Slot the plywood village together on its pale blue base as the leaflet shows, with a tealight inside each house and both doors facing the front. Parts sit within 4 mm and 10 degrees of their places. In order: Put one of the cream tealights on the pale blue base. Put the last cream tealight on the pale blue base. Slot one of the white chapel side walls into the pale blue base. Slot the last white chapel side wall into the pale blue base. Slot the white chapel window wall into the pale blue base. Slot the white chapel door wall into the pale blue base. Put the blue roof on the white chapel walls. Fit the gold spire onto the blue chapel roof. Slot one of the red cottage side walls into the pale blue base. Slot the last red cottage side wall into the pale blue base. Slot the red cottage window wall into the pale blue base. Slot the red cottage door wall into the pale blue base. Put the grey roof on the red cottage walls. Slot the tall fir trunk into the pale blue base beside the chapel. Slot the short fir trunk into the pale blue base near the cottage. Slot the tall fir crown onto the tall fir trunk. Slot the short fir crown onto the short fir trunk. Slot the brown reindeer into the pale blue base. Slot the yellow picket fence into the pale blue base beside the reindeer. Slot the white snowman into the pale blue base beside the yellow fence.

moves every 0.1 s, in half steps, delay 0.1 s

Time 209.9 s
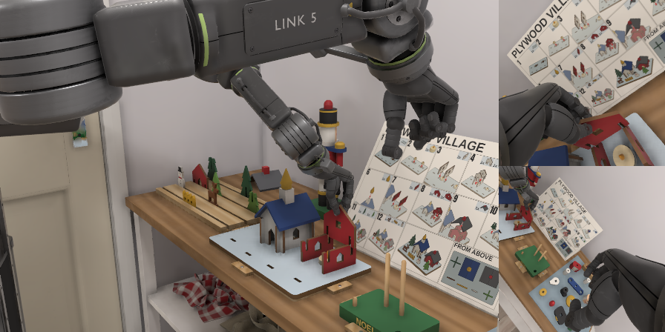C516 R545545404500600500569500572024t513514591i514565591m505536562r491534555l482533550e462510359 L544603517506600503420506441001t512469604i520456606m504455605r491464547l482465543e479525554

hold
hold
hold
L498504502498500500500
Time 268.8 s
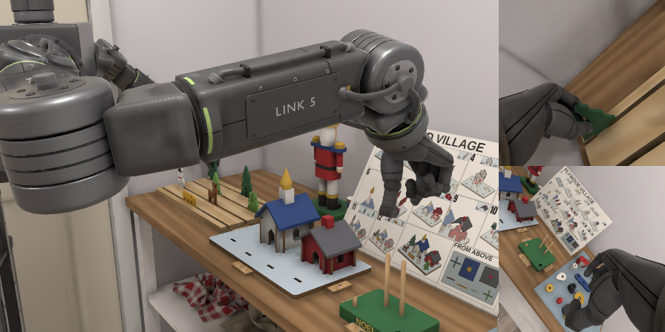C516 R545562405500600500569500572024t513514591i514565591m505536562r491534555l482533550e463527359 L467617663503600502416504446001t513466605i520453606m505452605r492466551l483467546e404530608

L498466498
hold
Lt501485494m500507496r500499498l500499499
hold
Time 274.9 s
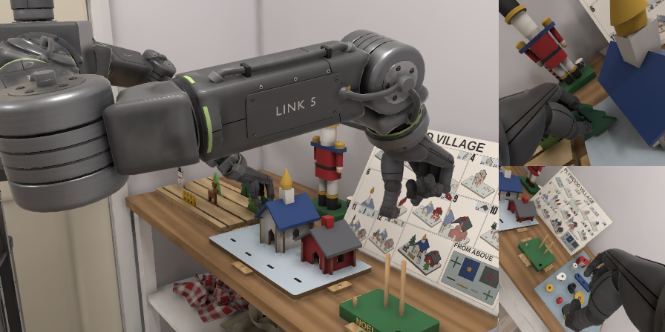C516 R545562404500600500569500572024t513514591i514565591m505536562r491534555l482533550e463527359 L506618563514599496418509443000t512466605i519454605m503453605r491464547l482465543e437538601

L498510500
hold
hold
hold
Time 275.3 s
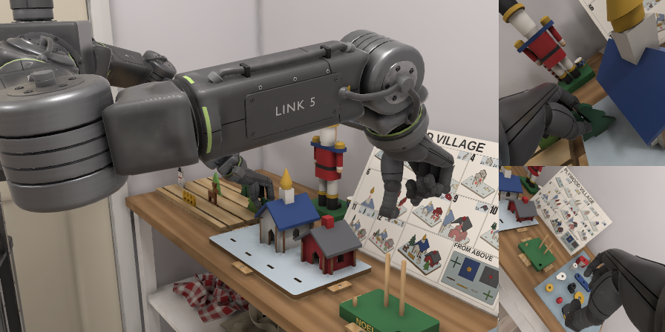C516 R545562404500600500569500572024t513514591i514565591m505536562r491534555l482533550e463527359 L506619562514599497418509443000t512466604i519454605m502453604r491464547l482465543e438539600

L498504502t501487495i499507497m502507497
L498502500t500499500i500500501m500501500
L498500500t500501500i500499500m499499500
L498498500t500501500i500499500m499498500
L498484500t500502499i500498499m499498499
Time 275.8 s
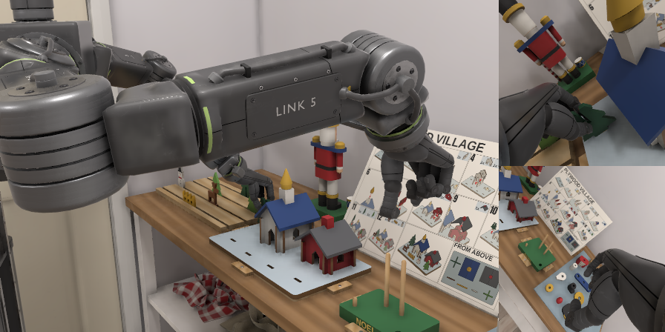C516 R545562404500600500569500572024t513514591i514565591m505536562r491534555l482533550e463527359 L506619562514599496418509443003t512468605i519452606m502452605r491464547l482465543e438539600

L498468500t500502500i500497500m500497500
L498452500t500510499i500492500m500492500r500502502l500501503e493472509
L498442500t501508500i501494500m502493501r500501503
L500440500m502496501r500502506l500502505
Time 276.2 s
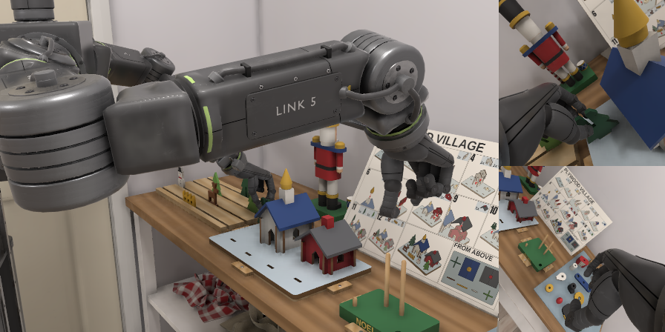C516 R545562405500600500569500572024t513514591i514565591m505536562r491534555l482533550e462527359 L505612562514599496418509443017t512475604i519446605m502445605r491465549l482466545e436535602

L498446500m502500500r500500504
L498462500m502501500r500500502l500500502
Lr500500502l501500501
Lm501500500l501500501
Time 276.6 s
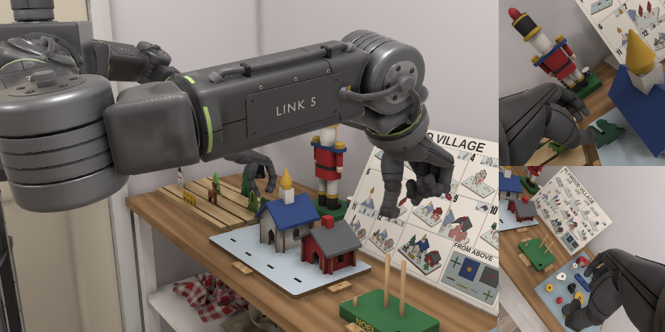C516 R545562404500600500569500572024t513514591i514565591m505536562r491534555l482533550e462527359 L505605562514599497418509443020t513477604i520445605m505445605r492465553l482467548e435532603

hold
Lr500500502l500500501
Ll500500501
L498480500
L498446500
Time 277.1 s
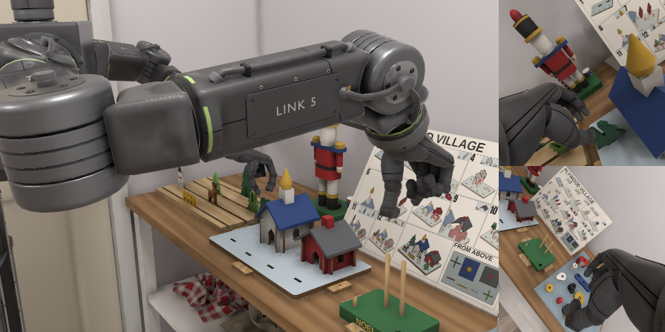C516 R545562405500600500569500572024t513514591i514565591m505536562r491534555l482533550e463527359 L506605562513599496418509443020t513477604i520445605m505444605r492466555l482467550e435532603

L498426502
L498432500
L498452500
hold
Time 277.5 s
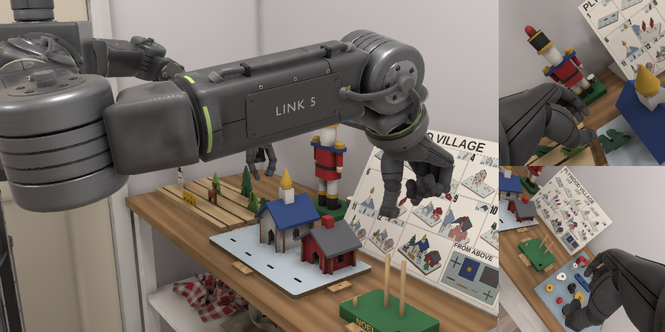C516 R545562404500600500569500572024t513514591i514565591m505536562r491534555l482533550e462527359 L506595562514599496418509443020t513477604i520445605m505444605r492466555l482467550e432529604

hold
hold
hold
B499499501
B493493509
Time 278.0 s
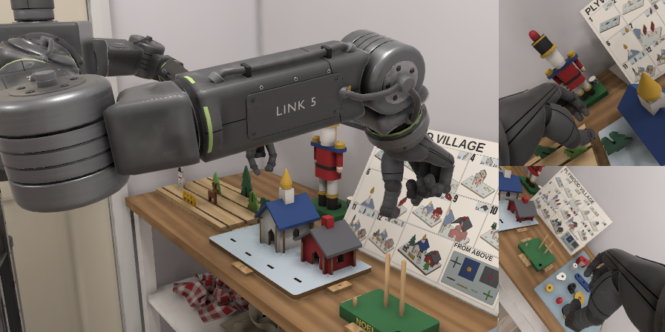C516 R545562405500600500569500572024t513514591i514565591m505536562r491534555l482533550e463527359 L506593562514599497418509443020t513477604i520445605m505444605r492466555l482467550e431528604

B483483523
B473473537
B468466545
B467466545
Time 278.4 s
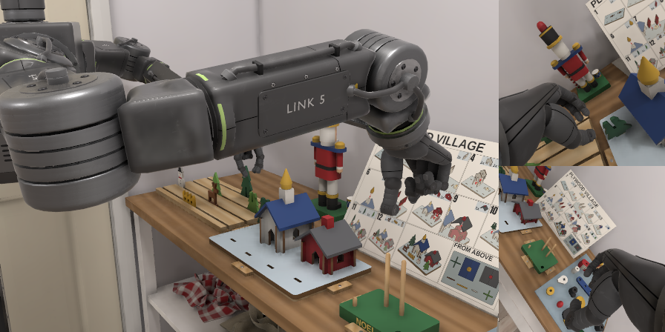C516 R545562407500600499564501577024t513514591i514565591m505536562r491534555l482533550e464526355 L495593562513599497422509438020t513477604i520445605m505444605r492466555l482467550e418528598

B472472538
B482482524
hold
hold
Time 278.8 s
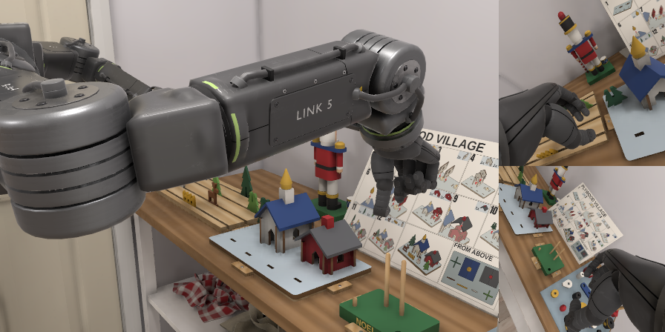C516 R542562406500600500555500583024t513514591i514565591m505536562r491534555l482533550e470527348 L475592555514599500430510429020t513477604i520445605m505444605r492466555l482467550e395528584

L501504508498500500500
hold
hold
hold
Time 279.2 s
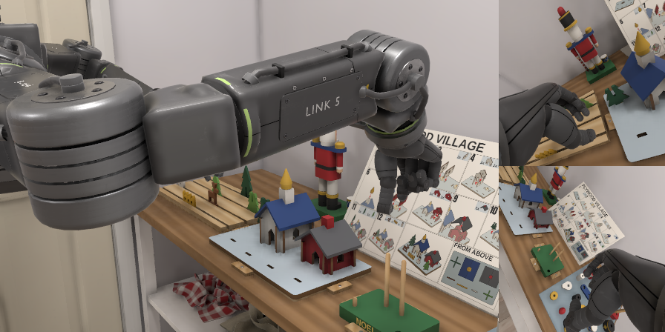C516 R543562409500600499555501583024t513514591i514565591m505536562r491534555l482533550e469527348 L476593557514599498430509429020t513477604i520445605m505444605r492466555l482467550e395528585

hold
hold
hold
hold
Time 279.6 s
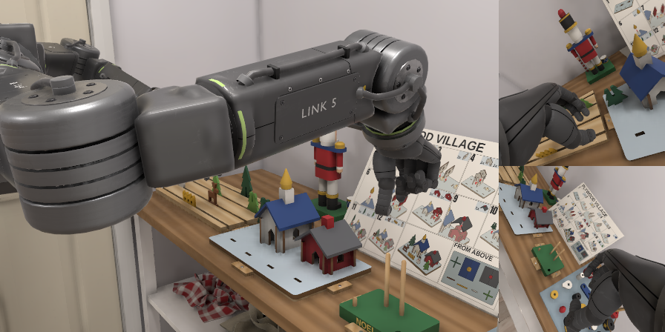C516 R543562408500600500555500583024t513514591i514565591m505536562r491534555l482533550e469527348 L476593556514599499430509429020t513477604i520445605m505444605r492466555l482467550e395528584

hold
L511498521498504498500
L529502544493508497500
L547518572491512497500
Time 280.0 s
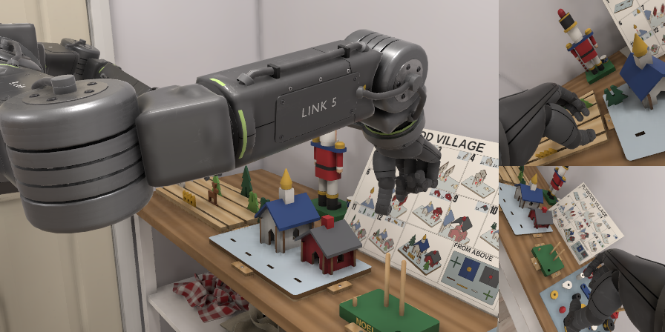C516 R543562408500600500555500583024t513514591i514565591m505536562r491534555l482533550e469527348 L476593557514599498429509430020t513477604i520445605m505444605r492466555l482467550e395528584

L558536586489516496500
L563550596489518494500
L566554599487518494500e528508496
L566556599487518494500e545510491
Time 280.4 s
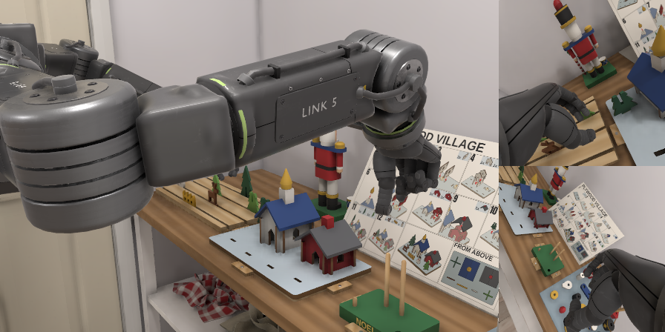C516 R543562408500600500555500583024t513514591i514565591m505536562r491534555l482533550e469527348 L485598569515598491424506435020t513477604i520445605m505444605r492466555l482467550e395529584

L563556598489518494500e557510487
L553554583491514493500e562514484
L542552564495510493500e560516483
L526534539497506494500e545514487
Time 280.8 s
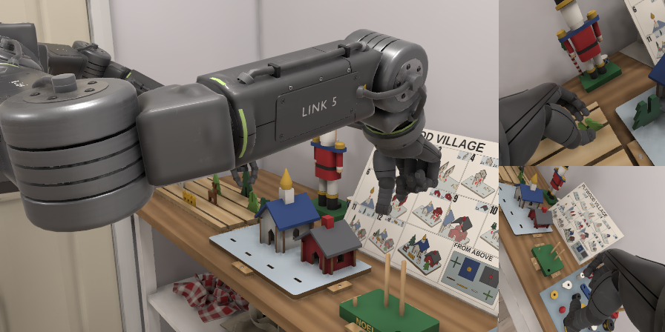C516 R543562408500600500555500583024t513514591i514565591m505536562r491534555l482533550e469527348 L496608585516597482418503443020t513477604i520445605m505444605r492466555l482467550e403530583

L511518521
hold
L498500502
hold
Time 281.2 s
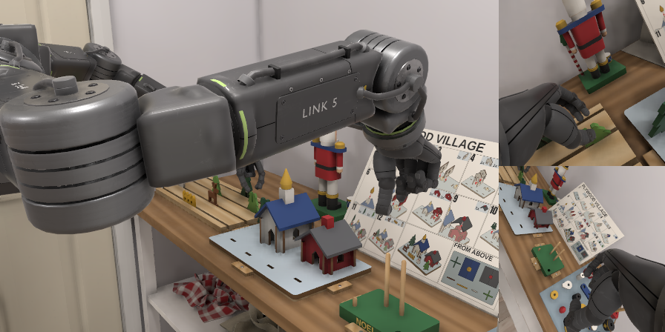C516 R543562408500600500555500583024t513514591i514565591m505536562r491534555l482533550e469527348 L499612590517596480416504446020t513477604i520445605m505444605r492466555l482467550e408532581

hold
L498514500
L498528502500498500500
L498540502
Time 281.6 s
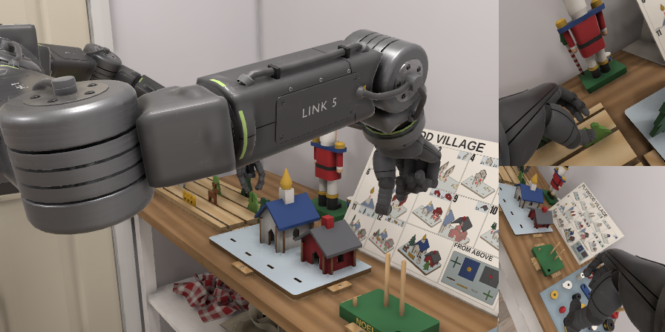C516 R543562408500600500555500583024t513514591i514565591m505536562r491534555l482533550e469527348 L499613590518596480416504445020t513477604i520445605m505444605r492466555l482467550e408532581

L498544500
L498544500
L498540500
L498528498
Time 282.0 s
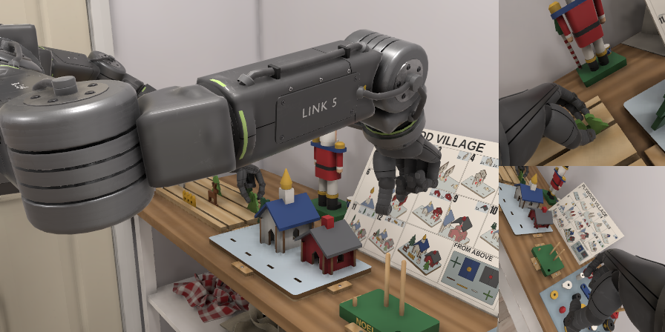C516 R543562408500600500555500583024t513514591i514565591m505536562r491534555l482533550e469527348 L499621590517596480417504445020t513477604i520445605m505444605r492466555l482467550e410536580

L498514498
hold
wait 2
Lt500495500i500504500m500505500
hold
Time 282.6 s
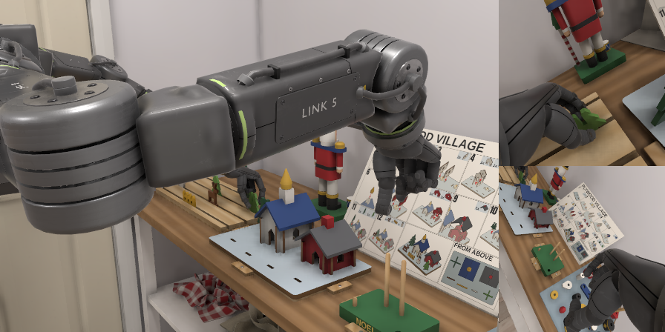C516 R543562408500600500555500583024t513514591i514565591m505536562r491534555l482533550e469527348 L499623590518596480417504445020t513477604i520445605m505444605r492466555l482467550e411539579

Lt500495500i500504500m500505500
Lt500495500i500504500m500505500
Lt500496500i500504500m500505500
Lt500495500i500504500m500505500
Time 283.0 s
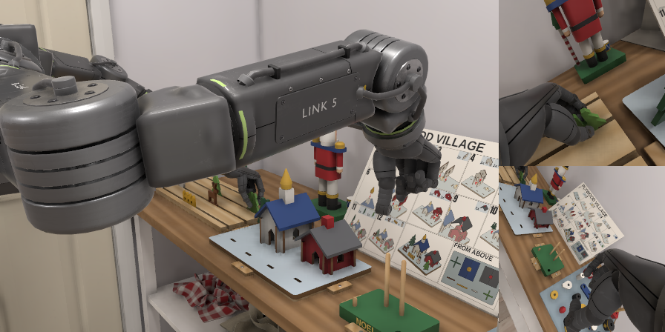C516 R543562408500600500555500583024t513514591i514565591m505536562r491534555l482533550e469527348 L499623590518596480417504445008t513471605i520450605m505451605r492466555l482467550e411539579

Lt500495500i500505500m500505500
Lt499500500i500505500m500501500
Lt500498499i500503500m500502499
Lt500492497i499502499m500504498r500500499
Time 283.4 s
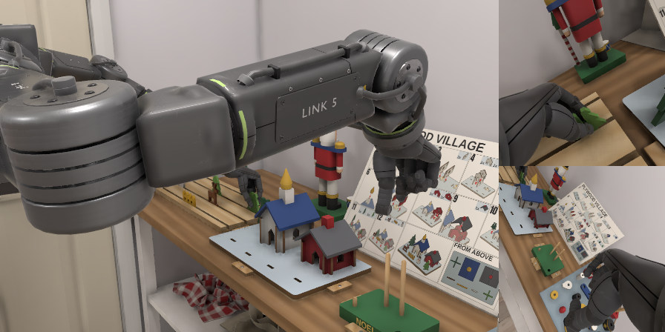C516 R543562408500600500555500583024t513514591i514565591m505536562r491534555l482533550e469527348 L499623590518596480417504445004t513470605i520454606m505454606r492466555l482467550e411539579

Lt501485495i499503498m499506497r500500497l500500498
Lt502482493i499505497m499508496l501500498
L498494500t502483494i499506497
L498486500r500500498l501499498
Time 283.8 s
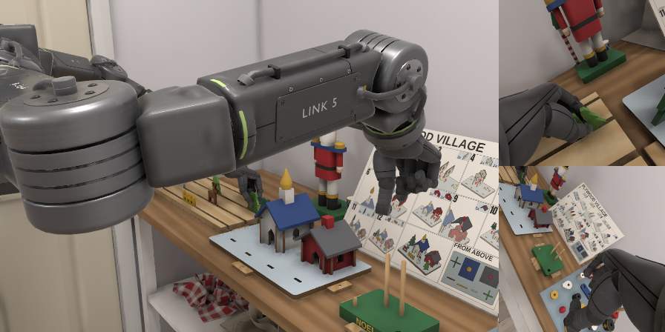C516 R543562408500600500555500583024t513514591i514565591m505536562r491534555l482533550e469527348 L499623590518596480417504445001t513468604i520454605m505454606r492466553l482467548e411539579

L498478498t502485495r500500498
L498470498r500500498l500500498
L498464498
L498462498t501485494i498507497r500500498l500500498
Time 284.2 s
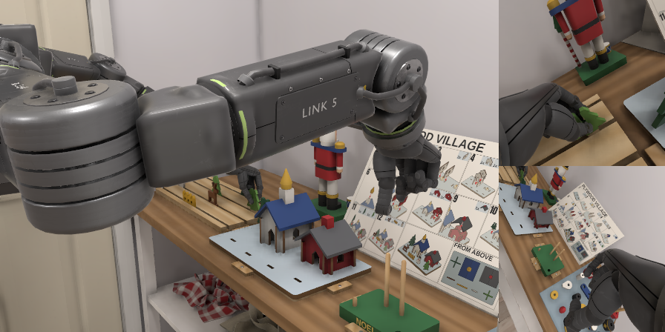C516 R543562408500600500555500583024t513514591i514565591m505536562r491534555l482533550e469527348 L499621590518596480417504445001t513468605i520453605m505454606r492466551l482466546e410537580

L498466498
hold
Lr500499498l500499498
hold
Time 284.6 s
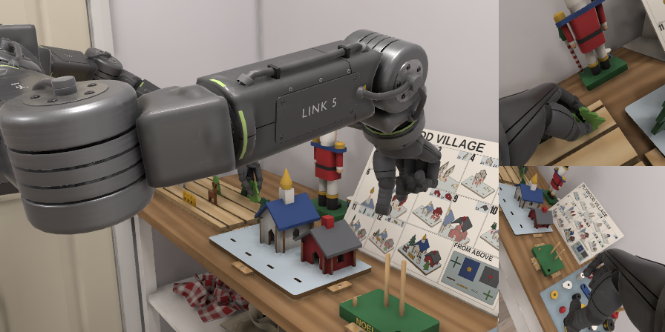C516 R543562408500600500555500583024t513514591i514565591m505536562r491534555l482533550e469527348 L499615590518596480417504445001t513467605i519453605m505454606r492466549l482466545e408534581

L498498500
hold
Lr500499499l500499500
L497494496
L495472483e497484505
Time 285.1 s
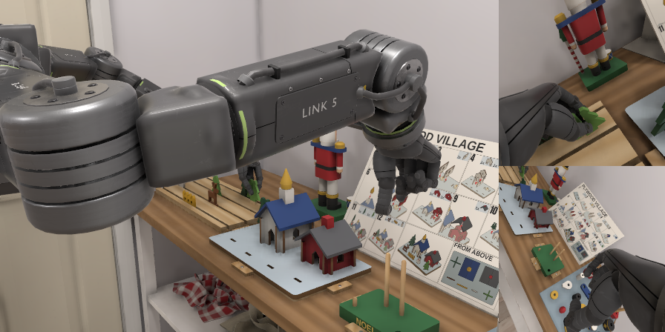C516 R543562408500600500555500583024t513514591i514565591m505536562r491534555l482533550e469527348 L499615590518596480417504445001t513467604i519453605m505454606r492464547l482465543e408534581

L493444467
L490424445500502500500
L487416427
L486428407502502500500
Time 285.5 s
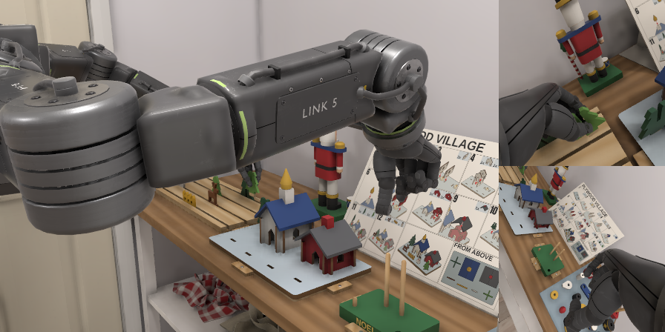C516 R543562408500600500555500583024t513514591i514565591m505536562r491534555l482533550e469527348 L498604583518596480417504445001t513467604i519453605m505454606r492464547l482465543e403529583

L484446393
L482468383502502500500
L482482379e514504496
L483492377500504500500e529506492
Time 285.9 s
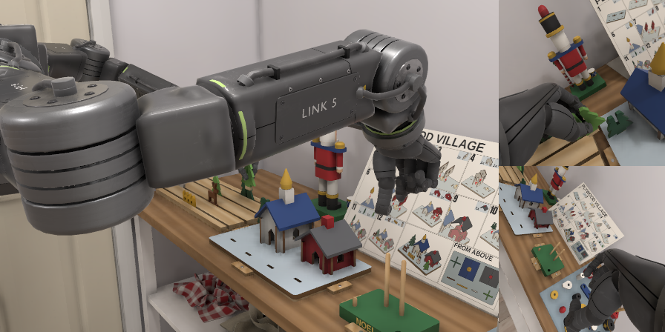C516 R543562408500600500555500583024t513514591i514565591m505536562r491534555l482533550e469527348 L496598567517597482416505445001t513467604i519453605m505454606r492464547l482465543e401528583

L487496375500504498500e539512488
L497500375e556516481
L507500375e569516475
L520500378502502500500
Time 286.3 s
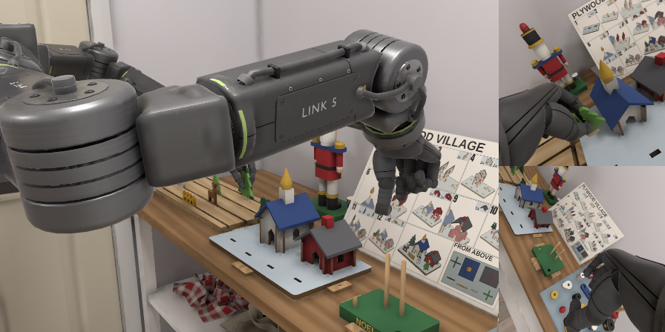C516 R543562408500600500555500583024t513514591i514565591m505536562r491534555l482533550e469527348 L496597543518597482416506447001t513467604i519453605m505454606r492464547l482465543e410531581

L530498380502504500500
L541498383
L548500388e598518439
L554502393500502498500e595516433
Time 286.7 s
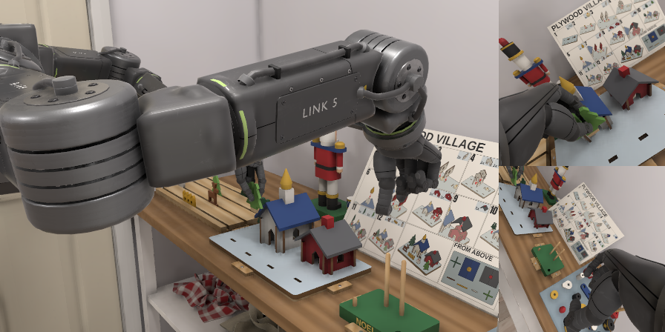C516 R543562408500600500555500583024t513514591i514565591m505536562r491534555l482533550e469527348 L501597526517597483415506448001t513467604i519453605m505454606r492464547l482465543e421533576

L555506399e590514428
L551516409502502498500
L547528420
L537540436
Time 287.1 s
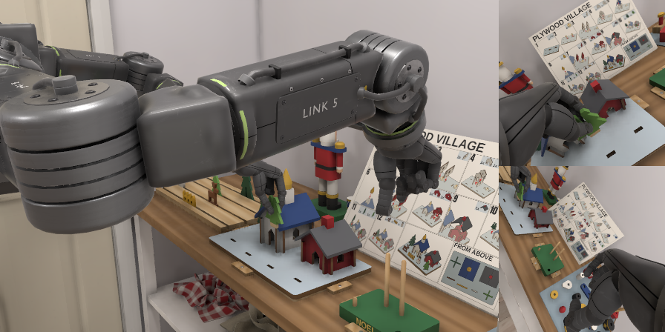C516 R543562408500600500555500583024t513514591i514565591m505536562r491534555l482533550e469527348 L512600508518597483414507449001t513468604i519453605m505454606r492464547l482465543e439537562

L530546447500502498500
L522550458
L517550465
L516550471e520530459
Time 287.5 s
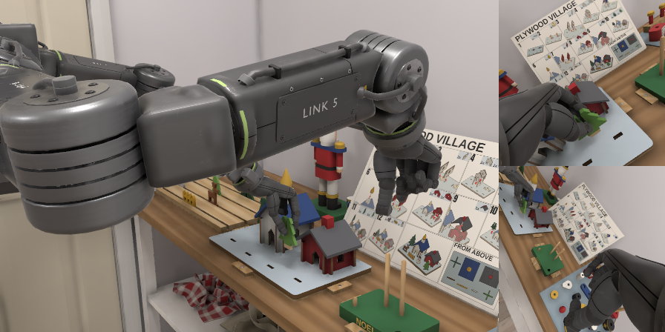C516 R543562408500600500555500583024t513514591i514565591m505536562r491534555l482533550e469527348 L516607501518597483414507450001t513468604i519453605m505454606r492464547l482465543e444542555

L514552474e518528459
L514550476
L511546478
L507532483
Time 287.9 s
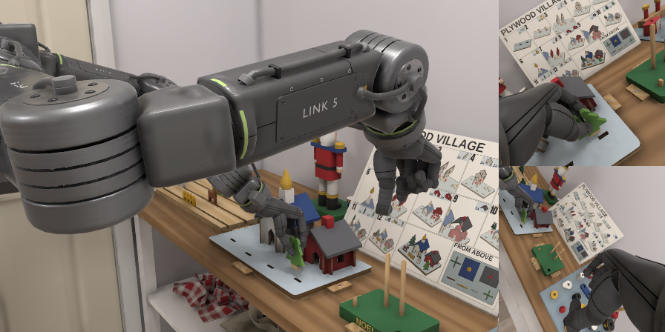C516 R543562408500600500555500583024t513514591i514565591m505536562r491534555l482533550e469527348 L520617496518597483414507450001t513468604i519453605m505454606r492464547l482465543e447548547

Lt500486495i499507498
hold
hold
hold
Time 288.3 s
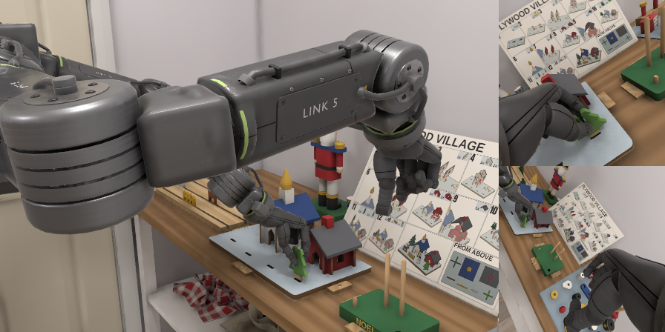C516 R543562408500600500555500583024t513514591i514565591m505536562r491534555l482533550e469527348 L520619494518597483414507450001t513468605i520454605m505454606r492464547l482465543e447550545

L496502503504500499500
L496506503506498501500
L496510503
L496512503
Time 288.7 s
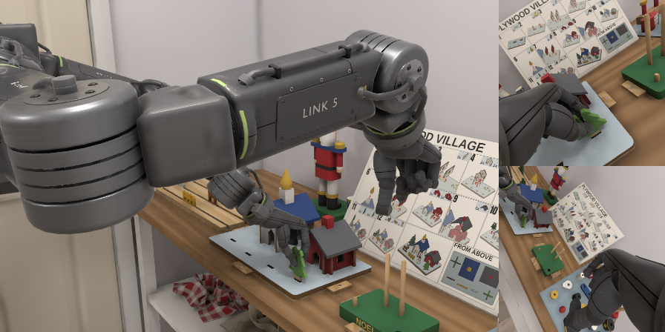C516 R543562408500600500555500583024t513514591i514565591m505536562r491534555l482533550e469527348 L520620495518597486414508449001t513468605i520454605m505454606r492464547l482465543e448550544

hold
hold
hold
Lt501482493i499508497m499510495
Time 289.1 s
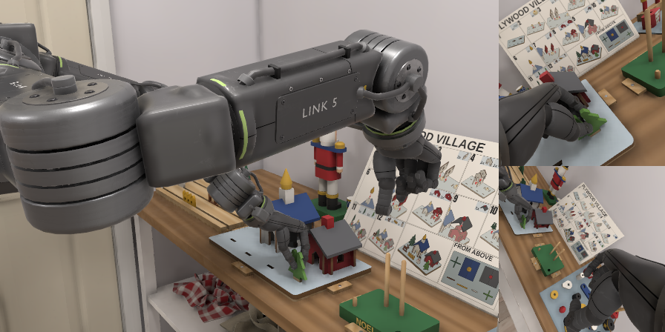C516 R543562408500600500555500583024t513514591i514565591m505536562r491534555l482533550e469527348 L520621495518597486414508449001t513468605i520454605m505454606r492464547l482465543e448551544

L498502500t502475488i498511494m499513492
L498504500i497512494m499514492
L498508500t502474487
L498510500
